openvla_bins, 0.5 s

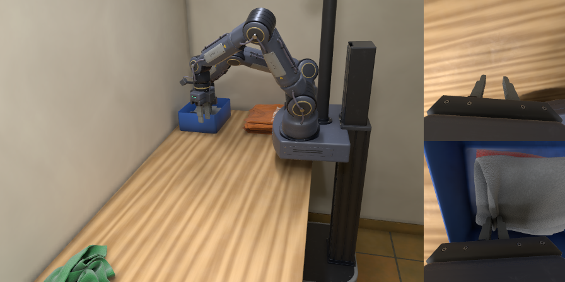R -13 -132 2078, 5 91 41, 23 -41 88, 12. L -31 -95 1554, 5 91 41, 55 -37 74, 37. Base. Camera 809, -5 -91 -41

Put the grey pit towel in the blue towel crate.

130 125 134 128 128 128 0 128 128 128 128 128 128 87 128 128 128
